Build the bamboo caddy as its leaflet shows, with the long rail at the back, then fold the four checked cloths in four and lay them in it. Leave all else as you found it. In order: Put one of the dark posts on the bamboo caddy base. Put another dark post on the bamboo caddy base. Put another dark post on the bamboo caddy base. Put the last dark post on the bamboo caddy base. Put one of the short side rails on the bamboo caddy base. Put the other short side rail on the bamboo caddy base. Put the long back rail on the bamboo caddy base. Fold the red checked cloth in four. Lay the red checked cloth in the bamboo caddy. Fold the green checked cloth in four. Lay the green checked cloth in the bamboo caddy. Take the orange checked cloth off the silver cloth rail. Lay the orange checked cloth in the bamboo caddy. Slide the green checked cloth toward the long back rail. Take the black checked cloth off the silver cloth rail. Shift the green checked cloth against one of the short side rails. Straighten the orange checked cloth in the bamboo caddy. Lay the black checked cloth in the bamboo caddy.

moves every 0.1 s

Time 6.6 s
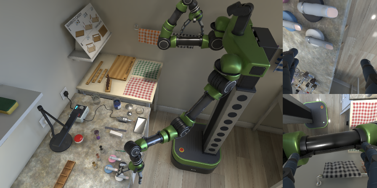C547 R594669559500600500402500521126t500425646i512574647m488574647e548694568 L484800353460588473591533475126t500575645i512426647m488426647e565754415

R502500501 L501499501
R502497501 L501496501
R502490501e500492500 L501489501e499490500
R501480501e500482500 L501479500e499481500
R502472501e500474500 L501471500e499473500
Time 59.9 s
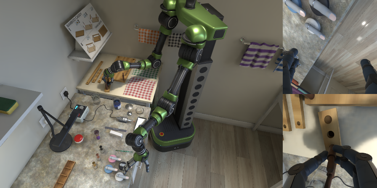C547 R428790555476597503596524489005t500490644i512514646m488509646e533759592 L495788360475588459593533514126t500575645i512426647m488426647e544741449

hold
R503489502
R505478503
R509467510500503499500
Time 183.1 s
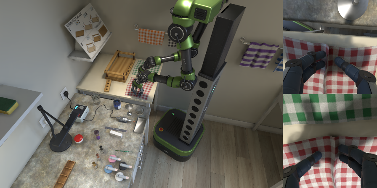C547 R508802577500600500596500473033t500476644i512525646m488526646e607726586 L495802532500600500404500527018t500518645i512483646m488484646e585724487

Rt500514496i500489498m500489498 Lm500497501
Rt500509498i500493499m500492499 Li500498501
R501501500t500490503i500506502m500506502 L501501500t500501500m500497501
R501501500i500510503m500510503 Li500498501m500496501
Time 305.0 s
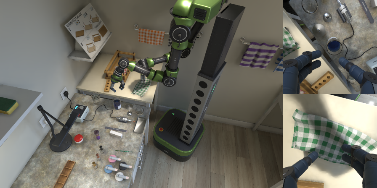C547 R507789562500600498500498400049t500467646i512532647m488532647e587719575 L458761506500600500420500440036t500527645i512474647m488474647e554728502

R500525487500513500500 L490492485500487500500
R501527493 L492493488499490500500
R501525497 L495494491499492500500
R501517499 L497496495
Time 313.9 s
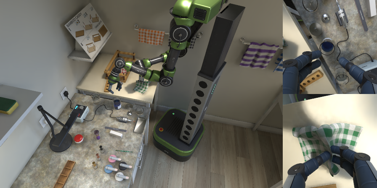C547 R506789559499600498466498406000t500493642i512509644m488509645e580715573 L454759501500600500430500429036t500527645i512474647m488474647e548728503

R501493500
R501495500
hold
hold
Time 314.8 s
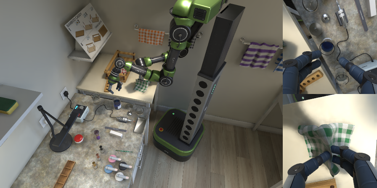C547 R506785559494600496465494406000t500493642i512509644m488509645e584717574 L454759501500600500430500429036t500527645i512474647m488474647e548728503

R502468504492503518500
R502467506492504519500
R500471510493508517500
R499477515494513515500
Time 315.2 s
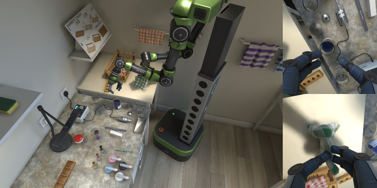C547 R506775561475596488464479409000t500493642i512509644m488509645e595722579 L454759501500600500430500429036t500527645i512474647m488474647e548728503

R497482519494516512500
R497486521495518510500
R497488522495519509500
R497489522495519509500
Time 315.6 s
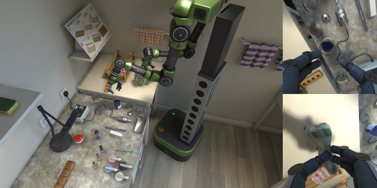C547 R504770566461592488452469418000t500493642i512509644m488509645e600724582 L454759501500600500430500429036t500527645i512474647m488474647e548728503

R496489523495519509500
R496489523495519509500
R496489522495519510500
R496489522495520510500
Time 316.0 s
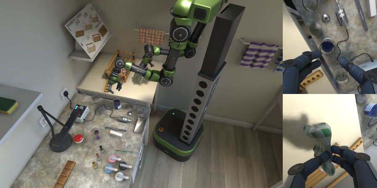C547 R502767574451587493439460431000t500493642i512509644m488509645e602725584 L454759501500600500430500429036t500527645i512474647m488474647e548728503

R497490523495520509500
R496490525495520509500
R496492529494519509500
R495493533494519508500
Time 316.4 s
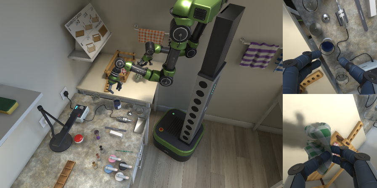C547 R501764580443582499432451446000t500493642i512509644m488509645e605726586 L454759501500600500430500429036t500527645i512474647m488474647e548728503

R495495538493518508500
R495497542492518508500
R495498545491518508500
R494499546491519508500
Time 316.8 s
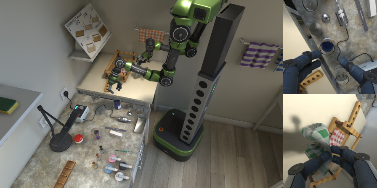C547 R498763593435576505427440466000t500493642i512509644m488509645e606726588 L454759501500600500430500429036t500527645i512474647m488474647e548728503

R494499547491519507500
R494499546491518507500
R494499546491518507500
R494499546492518508500
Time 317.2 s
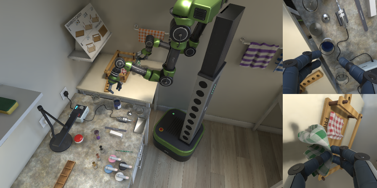C547 R496763606432573510427434484000t500493642i512509644m488509645e606726591 L454759501500600500430500429036t500527645i512474647m488474647e548728503

R492499546492518508500
R489500544492517507500
R481500539493514506500
R473502533495510505500
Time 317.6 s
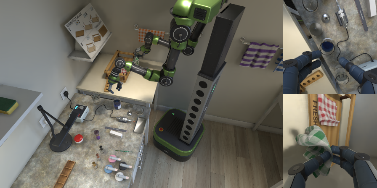C547 R493763620429568517431427504000t500493642i512508644m488508645e603725594 L454759501500600500430500429036t500527645i512474647m488474647e548728503

R465502527496506504500
R461503522498504503500
R459503519498503502500
R458503517
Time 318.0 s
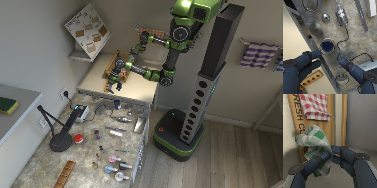C547 R480764630427566519435425512000t500493642i512508644m488508645e593722598 L454759501500600500430500429036t500527645i512474647m488474647e548728503

R458503517498502502500
R458503516
R461503515499501502500
R465502514499501502500
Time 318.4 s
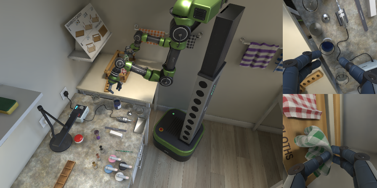C547 R467765635427565520437424515000t500493642i512508644m488508645e580715602 L454759501500600500430500429036t500527645i512474647m488474647e549728503

R472502511
R479501509499501501500
R487500506
hold
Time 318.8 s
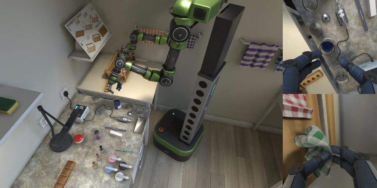C547 R459766638426564520438423516000t500493642i512508644m488508645e572710605 L454759501500600500430500429036t500527645i512474647m488474647e549728503

hold
hold
hold
hold
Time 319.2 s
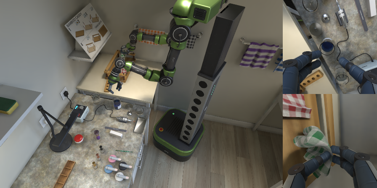C547 R458766638426564520438424516000t500493642i512508644m488508645e571709605 L454759501500600500430500429036t500527645i512474647m488474647e549728503

hold
hold
hold
hold
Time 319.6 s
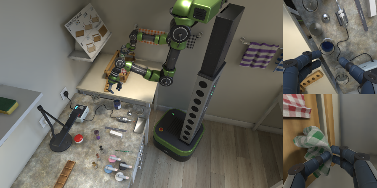C547 R458766638426564520438424516000t500493642i512508644m488508645e571709605 L454759501500600500430500429036t500527645i512474647m488474647e549728503

hold
hold
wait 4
R498498501
R494498502499500499500
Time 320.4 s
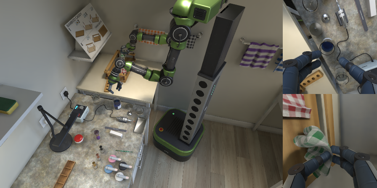C547 R458766638426564520438424516000t500493642i512508644m488508645e571709605 L454759501500600500430500429036t500527645i512474647m488474647e549728503

R488497503499500498500
R484496504499500497500
R481496505499500496500
R480496505499500496500
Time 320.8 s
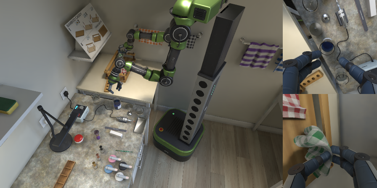C547 R452765640428567519435426517000t500493642i512508644m488508645e565703607 L454759501500600500430500429036t500527645i512474647m488474647e549728503

R482500505498500496500
R486504504498500496500
R496508502498500495500
R506510499499500495500
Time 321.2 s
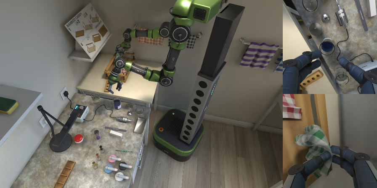C547 R448767641431571518432429518000t500493642i512508644m488508645e555693610 L454759501500600500430500429036t500527645i512474647m488474647e549728503

R515511497499500495500
R519510495499500495500
R521509495499500495500
R521509495499500495500
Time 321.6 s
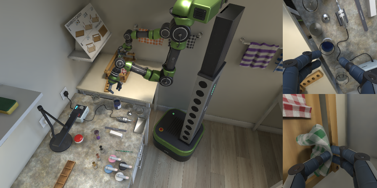C547 R453771639435574517428433519000t500493642i512508644m488508645e556694610 L454759501500600500430500429036t500527645i512474647m488474647e549728503

R520511495498500495500i500493498
R519512495498500495500
R519513496498500495500
R518512496499500496500t500507497
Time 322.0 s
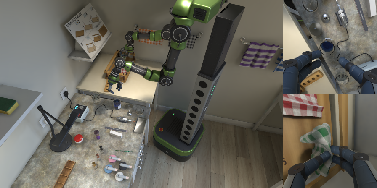C547 R458775638440578515424438520000t500493642i512508645m488508645e559698609 L454759501500600500430500429036t500527645i512474647m488474647e549728503

R518513496499500496500
R519514496i500493497
R518514496499500497500m500492497
R518514496
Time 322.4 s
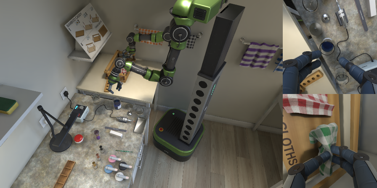C547 R463779637442580515423440520000t500493642i512508645m488508645e562701608 L454759501500600500430500429036t500527645i512474647m488474647e549728503

R518514496500500498500
R517514496500500498500
R518515495
R517515495
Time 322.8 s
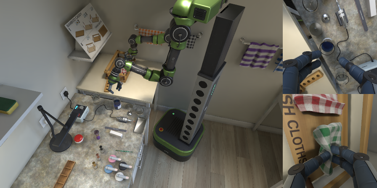C547 R468783636444581515421442521000t500493642i512508645m488508645e566704607 L454759501500600500430500429036t500527645i512474647m488474647e549728503

R518515495500500501500
R518514496500500502500
R519515496500500503500
R518514496501500504500
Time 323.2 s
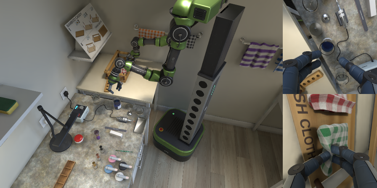C547 R474789634442580515422441521000t500493642i512508645m488508645e571709606 L454759501500600500430500429036t500527645i512474647m488474647e549728503

R517513496501500504500
R516512496501500504500
R513509497501500504500
R511507498501500504500
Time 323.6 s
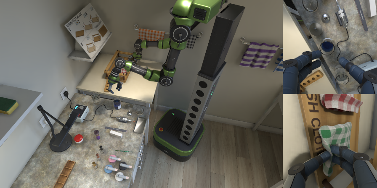C547 R478792633440578515424438520000t500493642i512508645m488508645e578714604 L454759501500600500430500429036t500527645i512474647m488474647e549728503

hold
R505502499
hold
hold
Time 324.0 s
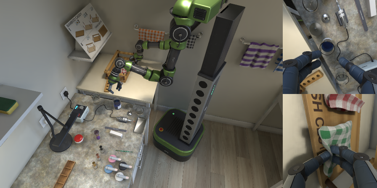C547 R479794632438577516426436519000t500493642i512508645m488508645e581716603 L454759501500600500430500429036t500527645i512474647m488474647e549728503

R501499500
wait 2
R499499501
R497500501500500501500
R494500502501500502500
R493501502501500503500
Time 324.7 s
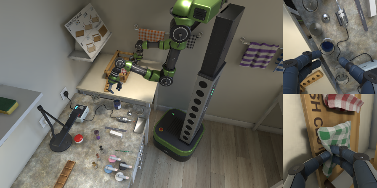C547 R478794633437576516426435519000t500493642i512508645m488508645e580715603 L454759501500600500430500429036t500527645i512474647m488474647e549728503

R492501503501501503500
R491501503501501503500
R492500502501500503500
R494500502
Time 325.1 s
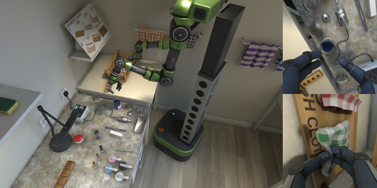C547 R475794634435574517428433519000t500493642i512508645m488508645e578714604 L454759501500600500430500429036t500527645i512474647m488474647e549728503

hold
R500500501500500501500
hold
hold
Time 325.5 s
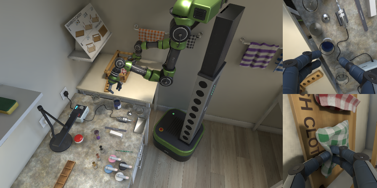C547 R474794634434573517429432518000t500493642i512508645m488508645e577713604 L454759501500600500430500429036t500527645i512474647m488474647e549728503

R501499500
hold
Rm500493497
R502498499t500503499i500497498m500496498
R503497499t500495502i500504501m500503501
R505496499t500487504i500511502m500511502
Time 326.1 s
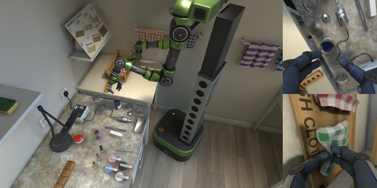C547 R474794634434573517429432519000t500492642i512509645m488509645e577714604 L454759501500600500430500429036t500527645i512474647m488474647e549728503

R506495499t500489503i500509502m500509502
R508494498t500487502i500512501m500512501
R509492498500500502500t500496500i500504500m500504500
R513489497501500503500t500493500i500508500m500508500
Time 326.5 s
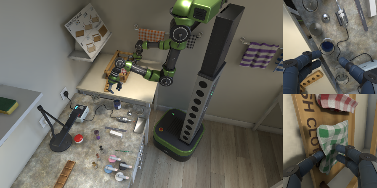C547 R476792633433573517430431519026t500478646i512521647m488520647e580715603 L454759501500600500430500429036t500527645i512474647m488474647e549728503

R517485496501500503500t500497500i500503500m500504500
R522478495501500503500t500495500i500506500m500506500
R527471493501500503500
R534463492501500504500
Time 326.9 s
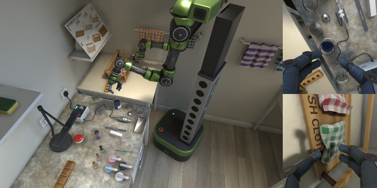C547 R481787632432571518432429518036t500473646i512526647m488526647e590720600 L454759501500600500430500429036t500527645i512474647m488474647e549728503

R539457490i500501500
R542455489501500504500t500499500
R542456489
R532468492
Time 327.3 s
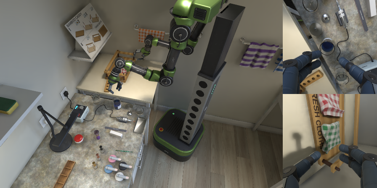C547 R495772628429568519434426517038t500472646i512527647m488527647e604725596 L454759501500600500430500429036t500527645i512474647m488474647e548728503

hold
R508493498500500501500
hold
R501499500
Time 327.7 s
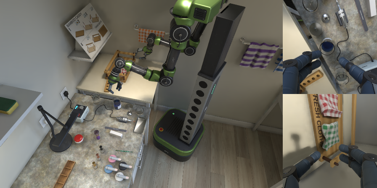C547 R498769628428567519435426517038t500472646i512527647m488527647e609726595 L454759501500600500430500429036t500527645i512474647m488474647e548728503

hold
R501499500 L501499501501500501500
R497498499502502500500 L499499505503498502500
R491497498503504500500t500499500i500501500m500501500 L496500510507497503500i500499500m500499500
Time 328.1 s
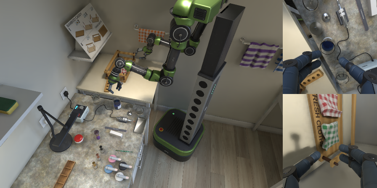C547 R497769628428567520435426517038t500472646i512527647m488527647e609726595 L454759502499600502430501428036t500527645i512474647m488474647e549728503

R484494496506506500500 L492500518512494504500
R479492494507508500500 L488500523517492505500t500501500i500499500m500499500
R476488492509509501500 L486498527520491506500m500499500
R475487490509510501500t500499500i500501500m500501500 L486496528521490506500t500501500i500499500m500499500
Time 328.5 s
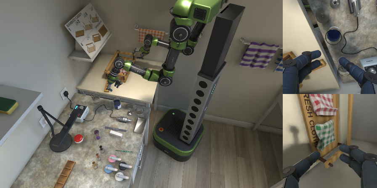C547 R491767626431565531437424517040t500471646i512528647m488528647e604725594 L449759509493598518436510424038t500528645i512473647m488473647e547727503

R474484489510510503500 L486494528522490505500t500501500
R475483487510510503500i500501500m500501500 L487493528522489505500t500501500i500499500m500499500
R475481486510510504500 L487491528522489504500
R476480484509510505500t500499500i500501500m500501500 L487489527522489504500t500501500i500499500m500499500
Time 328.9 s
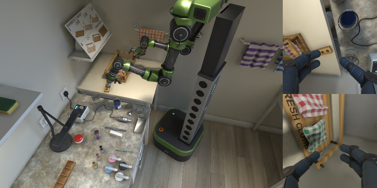C547 R483762623433559545441421515042t500470646i512529647m488529647e597723592 L445757518485591539444525421039t500529645i512472647m488472647e546727503

R476478482509509506500 L486487526522489503500
R477477480508509507500t500499500i500501500m500501500 L486486525522489503500t500501500i500499500m500499500
R479476478508508507500 L487484524522489502500
R480475477508508508500t500499500i500501500m500501500 L487483523522489502500t500501500i500499500m500499500
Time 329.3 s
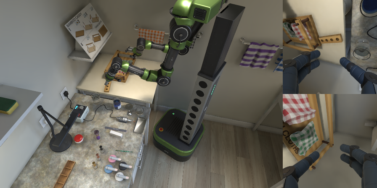C547 R475755617434550556448416513043t500469646i512530647m488529647e590721589 L440753526477579557452542423041t500530645i512472647m488472647e544727502

R482475477508508508500 L488481522522489501500
R483474476507507509500 L488481521522489500500t500501500i500499500m500499500
R484474475507507509500 L488479520522489500500i500499500
R485474474506506509500t500499500i500501500m500501500 L487478518522489499500t500501500i500499500m500499500
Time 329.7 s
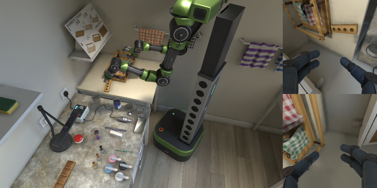C547 R469747610435539565457410510045t500469646i512530647m488530647e585719585 L435747533469564570461559429043t500531645i512471647m488471647e542727502

R487474474506506509500 L487477517522489499500i500499500
R488474474505506509500i500501500m500501500 L488477516522489498500t500501500i500499500m500499500
R489474473505505510500i500501500m500501500 L489476515521489498500m500499500
R490474472505505510500t500499500i500501500m500501500 L489476513521489497500t500501500i500499500m500499500
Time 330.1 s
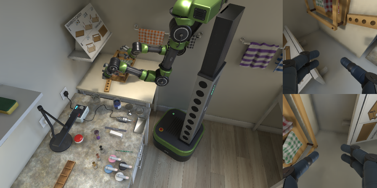C547 R465740603436530570465407508046t500468646i512531647m488531647e580716581 L431740538462549578469573439044t500531645i512470647m488470647e540726502

R492474472505505510500 L489475511522489496500i500499500m500499500
R492474471504505510500i500501500m500501500 L489474510522489496500t500501500i500499500m500499500
R493474471504504510500 L489474509522490495500i500499500m500499500
R494474470503504510500 L489474507522490495500t500501500i500499500m500499500
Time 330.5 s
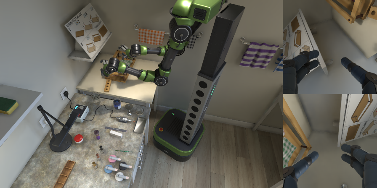C547 R462732594437520575475403505048t500467646i512532647m488532647e576713576 L427733541455533583479587455046t500532645i512469647m488469647e539726502

R496475470503503511500 L490474506522491494500i500499500
R497474470503503511500t500499500i500501500m500501500 L490474505522491494500t500501500i500499500m500499500
R498475470503503511500 L491473504521491493500i500499500m500499500
R498475470502503511500 L491474503521491493500t500501500i500499500m500499500
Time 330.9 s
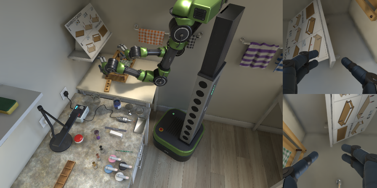C547 R461724585438510578486401502049t500467646i512532647m488532647e574711571 L424724543448516584489596474048t500533645i512468647m488468647e537726501

R499477472502503510500 L492475501520492493500m500499500
R500479475501502509500 L492478500518493494500
R501483479501502507500 L494482500515494495500
R501486484501501506500 L496486500512496496500
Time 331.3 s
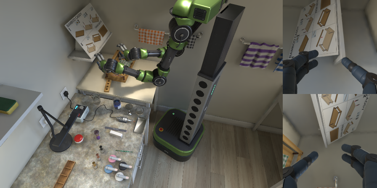C547 R460717576440502580497400501049t500467646i512532647m488532647e573708566 L420717543441503581498600495049t500534645i512468647m488468647e536725501

R502491490 L498490500
L500494500504499498500
R502497498
hold
